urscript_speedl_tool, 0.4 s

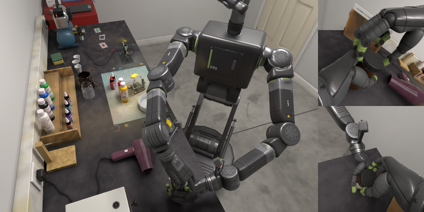R 86 744 351, 0 100 -1, 77 0 -64, 57, tips 15 9 124, 24 81 125, 6 82 125, -10 40 66, -22 39 60. L 55 802 366, -83 34 45, 49 4 87, 20, tips 15 -27 123, 20 -64 123, 4 -60 123, -12 -64 121, -28 -75 109. Camera 856, 1 72 70, 100 -1 0

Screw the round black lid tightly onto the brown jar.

speedl(in_tool([0.000, 0.000, 0.000, 0.00, 0.00, 0.00]), a=5) # right
rq_move(148) # right
set_thumb([0.006, 0.065, -0.017]) # right
set_index([-0.002, -0.036, -0.004]) # right
set_middle([-0.001, -0.019, -0.010]) # right
set_ring([0.000, 0.000, -0.006]) # right
set_little([0.002, 0.000, -0.005]) # right
speedl(in_tool([0.000, 0.000, -0.001, 0.00, 0.00, 0.00]), a=5) # left
rq_move(242) # left
set_thumb([0.000, 0.000, 0.000]) # left
set_index([0.000, 0.000, 0.000]) # left
set_middle([0.000, 0.000, 0.000]) # left
set_ring([0.000, 0.000, 0.000]) # left
set_little([0.000, 0.000, 0.000]) # left
